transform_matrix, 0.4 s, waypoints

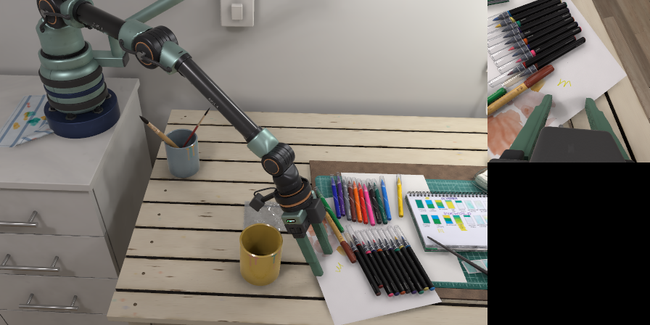R 361 579 775, 26 42 -87, 91 -41 8, 50. Camera 868 447 1462, -75 -3 -66, -5 100 0
matrix: 0.325 0.910 0.259 0.361 0.812 -0.409 0.416 0.579 0.484 0.075 -0.872 0.775; gripper: 0.050

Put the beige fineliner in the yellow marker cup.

matrix: 0.310 0.918 0.245 0.364 0.837 -0.386 0.387 0.569 0.450 0.085 -0.889 0.769
